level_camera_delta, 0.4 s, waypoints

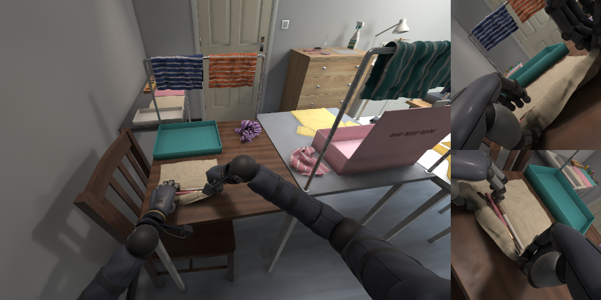R -34 519 396, -2 100 2, -62 -3 78, 0, tips 18 50 119, 16 61 125, 5 42 123, -12 48 122, -28 49 109. L -183 547 388, 1 82 58, -2 58 -82, 42, tips 15 -18 124, 21 -75 125, 4 -75 125, -13 -76 121, -28 -78 109. Base. Head -9 40. Camera 1359, 0 64 77, 100 0 0

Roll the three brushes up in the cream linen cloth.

R500500500t502524485i503478491m500494496r500500500l500500500 L479500497500500500501t500500500i500500500m500500500r500500500l500500500
